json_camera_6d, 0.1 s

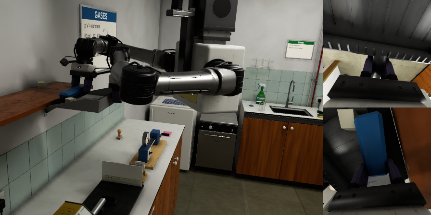R -339 -80 1228, -15 99 5, -91 -15 39, 49. L -174 -35 1180, -6 96 26, 20 -24 95, 22. Base. Camera 846, 6 -97 -25
{"right": {"position": [-0.339, -0.080, 1.228], "rotation": [-0.390, -0.015, -0.921, -0.909, -0.152, 0.388], "gripper": 0.049}, "left": {"position": [-0.174, -0.035, 1.180], "rotation": [-0.978, -0.110, 0.177, 0.199, -0.241, 0.950], "gripper": 0.022}, "base": [0.000, 0.000, 0.000]}

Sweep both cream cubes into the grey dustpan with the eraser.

{"right": {"position": [-0.345, -0.085, 1.228], "rotation": [-0.390, -0.016, -0.920, -0.909, -0.153, 0.388], "gripper": 0.045}, "left": {"position": [-0.174, -0.035, 1.179], "rotation": [-0.977, -0.119, 0.174, 0.198, -0.239, 0.950], "gripper": 0.016}, "base": [0.000, 0.000, 0.000]}
